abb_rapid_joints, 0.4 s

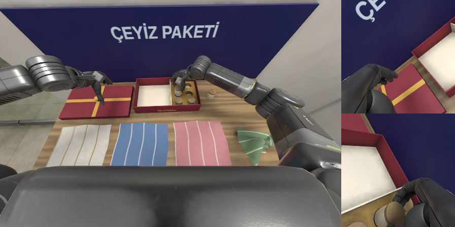R joints 63 29 -72 91 53 -59 22, 532 -47 102, 0 0 -100, 79 62 0, 37, tips 14 20 124, 24 72 125, 6 72 126, -10 43 56, -22 42 51. L joints 113 77 -117 132 57 -63 64, 401 294 212, 0 0 -100, -100 0 0, 96, tips 15 12 123, 21 -106 124, 4 -106 125, -13 -107 122, -28 -104 102. Torso joints 340. Base. Head 0 60. Camera 64 2 614, 49 0 -87, 0 -100 0
T_ROB_R: MoveAbsJ [62.8,29.2,-72.0,90.7,52.5,-58.7,22.1], vmax, fine, tool0;
T_ROB_R: g_MoveTo 37.4;
T_ROB_R: Set_thumb [14.5,19.7,124.2];
T_ROB_R: Set_index [23.8,71.7,125.1];
T_ROB_R: Set_middle [6.4,72.4,125.6];
T_ROB_R: Set_ring [-10.0,42.8,55.7];
T_ROB_R: Set_little [-21.7,41.6,51.2];
T_ROB_L: MoveAbsJ [113.1,76.8,-117.4,131.9,56.7,-62.8,64.3], vmax, fine, tool0;
T_ROB_L: g_MoveTo 96.0;
T_ROB_L: Set_thumb [15.1,12.0,123.1];
T_ROB_L: Set_index [21.1,-105.7,124.2];
T_ROB_L: Set_middle [4.0,-106.2,125.3];
T_ROB_L: Set_ring [-12.5,-106.9,121.5];
T_ROB_L: Set_little [-28.1,-104.4,102.2];
Set_torso [340.3];
Set_base [0.0,0.0,0.0];
Set_head [0.0,59.9];

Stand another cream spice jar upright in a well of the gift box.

T_ROB_R: MoveAbsJ [61.8,28.5,-72.4,88.9,51.8,-57.2,21.4], vmax, fine, tool0;
T_ROB_R: g_MoveTo 22.8;
T_ROB_R: Set_thumb [15.2,37.7,120.3];
T_ROB_R: Set_index [22.7,63.2,123.4];
T_ROB_R: Set_middle [6.5,61.7,122.6];
T_ROB_R: Set_ring [-10.1,43.0,55.3];
T_ROB_R: Set_little [-21.0,40.8,51.9];
Set_base [0.1,0.0,0.0];
